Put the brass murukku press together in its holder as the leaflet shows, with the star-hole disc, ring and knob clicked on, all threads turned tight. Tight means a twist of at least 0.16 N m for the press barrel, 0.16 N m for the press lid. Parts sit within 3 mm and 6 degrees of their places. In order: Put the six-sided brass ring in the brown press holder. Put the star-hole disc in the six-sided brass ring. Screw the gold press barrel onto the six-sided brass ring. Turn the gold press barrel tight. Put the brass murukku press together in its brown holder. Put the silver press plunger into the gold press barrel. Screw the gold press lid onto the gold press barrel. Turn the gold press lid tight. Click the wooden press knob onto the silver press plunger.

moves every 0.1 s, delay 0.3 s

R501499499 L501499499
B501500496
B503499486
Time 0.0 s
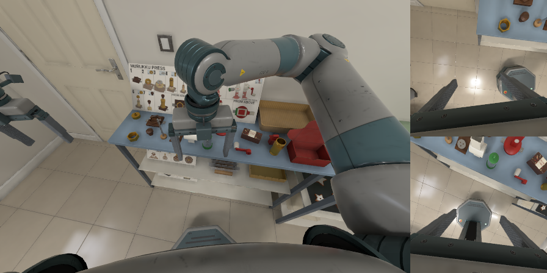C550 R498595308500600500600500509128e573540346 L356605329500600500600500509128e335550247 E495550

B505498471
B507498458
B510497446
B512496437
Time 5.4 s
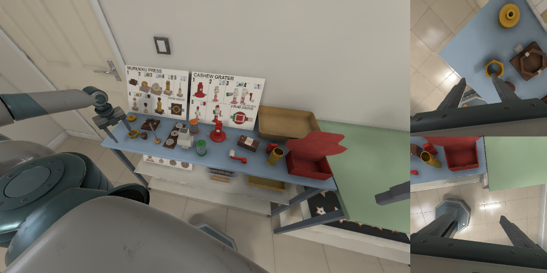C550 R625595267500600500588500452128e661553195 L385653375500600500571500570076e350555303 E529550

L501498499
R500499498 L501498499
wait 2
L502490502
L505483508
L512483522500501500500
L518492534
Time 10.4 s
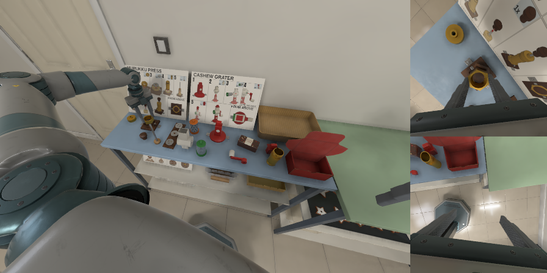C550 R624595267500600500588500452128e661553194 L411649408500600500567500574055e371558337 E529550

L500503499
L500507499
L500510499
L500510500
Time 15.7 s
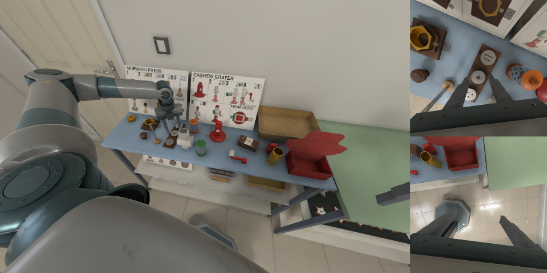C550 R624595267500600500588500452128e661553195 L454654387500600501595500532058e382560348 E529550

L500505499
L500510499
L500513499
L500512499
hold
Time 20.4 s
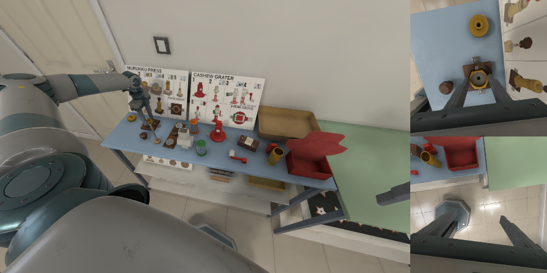C550 R624595267500600500588500452128e661553195 L411653409500600500522500597057e372559338 E529550

hold
L500499498
hold
hold
L500498499
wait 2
L502488498500501500500
L505475497500503500500
L516458493500507500500
L529447487500511500515
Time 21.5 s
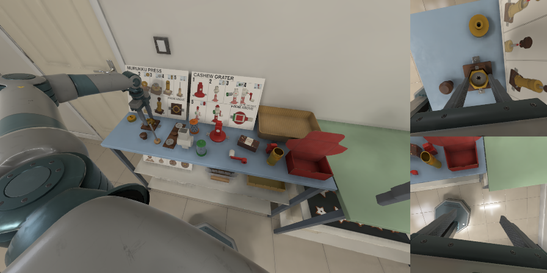C550 R624595267500600500588500452128e661553195 L411653408500600500522500597057e371559337 E529550

L546445481500515500500
Re499500501 L559449476500517500500e510488511
L570457472500519500500e519488518
L575464470500521500500
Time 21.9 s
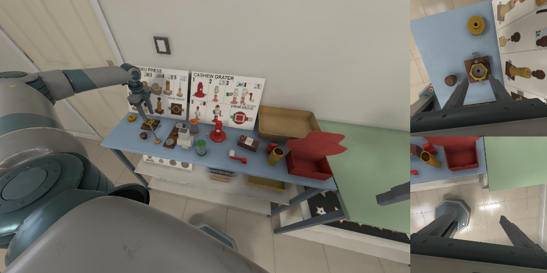C550 R624595267500600500588500452128e661553195 L416641406500600500529500596072e370557336 E529550

L578471468499523500500
L579476467499525500500
L580480467499526500500e543490534
L580483467499526500500e549489535
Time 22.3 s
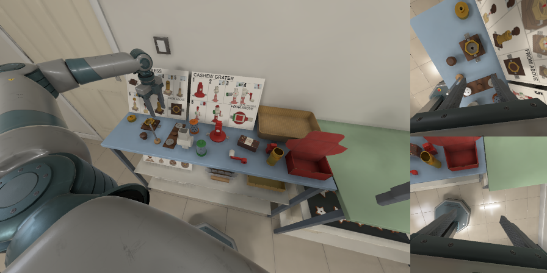C550 R624595267500600500588500452128e661553195 L438625398500600501550499587072e375553341 E529550

L581486467499527499500e555489535
L581489466499528499500e561491534
L581491466500528499500e566492532
L581493467500528499500e570494529
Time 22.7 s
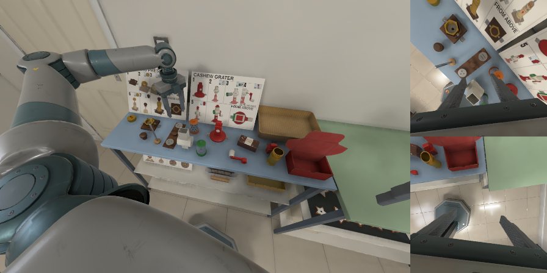C550 R624595267500600500588500452128e661553195 L466618387499600501574500567072e389550352 E529550

L581496466500528499500e577496526
L581497467499528500500e581498522
L581499467500527500500e582499517
L581502467500527499500e583499511
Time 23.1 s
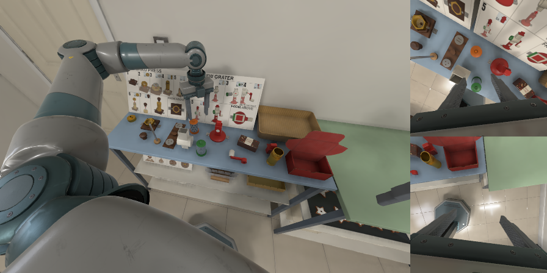C550 R624595267500600500588500452128e661553195 L495614375500600501592500538072e411546364 E529550

L581504467500526499500
L580505467500525499500
L580508467500524499500
L579510467500523499500e582508488
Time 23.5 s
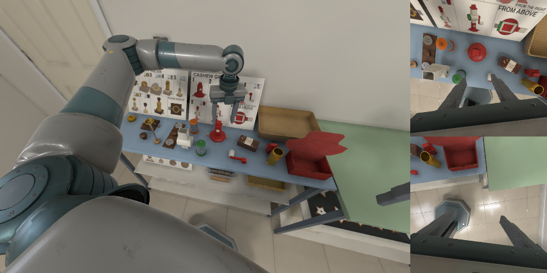C550 R624595267500600500588500452128e661553194 L524614364499600500600501505072e439545370 E529550

L579514468500521499500e582510482
L577518469500520499500e578511477
L572524471500517499500
L563529475501514498500
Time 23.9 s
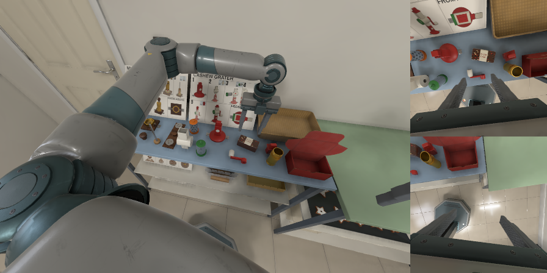C550 R624595267500600500588500452128e660553194 L552617353499600500597501475072e469547369 E529550

L544531482501510498500
L525529490501507498500
L510519497
hold
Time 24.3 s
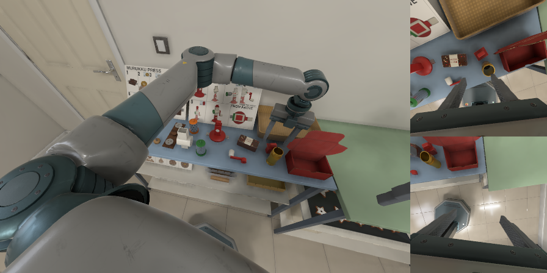C550 R624595267500600500588500452128e660553195 L578625342499600500589501455072e496551360 E529550

hold
hold
hold
hold
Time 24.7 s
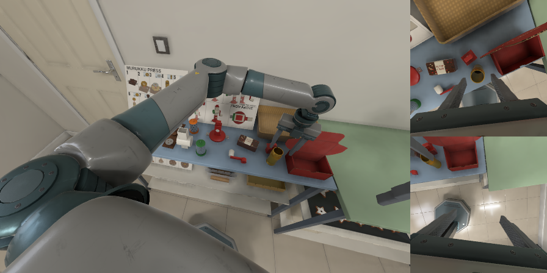C550 R624595267500600500588500452128e660553195 L585633340500600500586500449072e502557357 E529550

hold
L497500501
hold
hold
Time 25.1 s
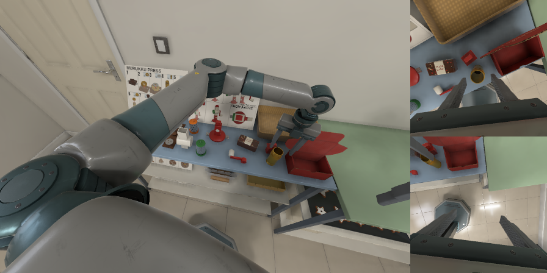C550 R624595267500600500588500452128e660553195 L585633340500600500586500449072e502557357 E529550

hold
hold
L498507501
L498516502
L498527502
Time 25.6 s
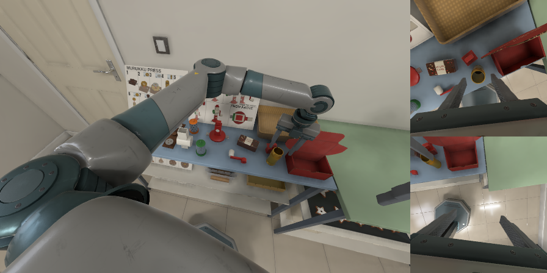C550 R624595267500600500588500452128e660553195 L585633340500600500586500449072e502557357 E529550

L499532500
L499528499500500500500e504517496
L499521499e503510497
L499510500e502504498
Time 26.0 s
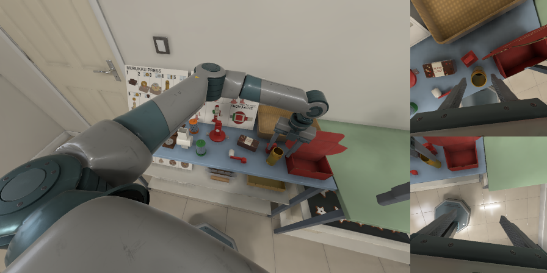C550 R624595267500600500588500452128e660553195 L585640341500600500586500449072e502560357 E529550

hold
L499500499
hold
L498499499500500500460
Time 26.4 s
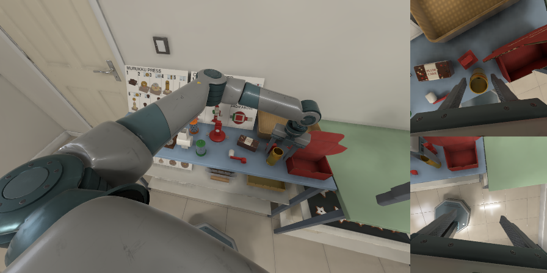C550 R624595267500600500588500452128e660553195 L585647341500600500586500449072e502565356 E529550

L499499500500500500460
L499499500500500500460
L499499500500500500490
L499499500500500500490
L499499500500500500490
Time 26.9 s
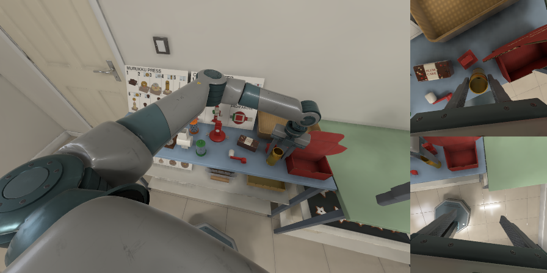C550 R624595267500600500588500452128e660553195 L585647341500600500586500449049e502565356 E529550

hold
hold
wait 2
L498488499500499499508
L498474499500497499500
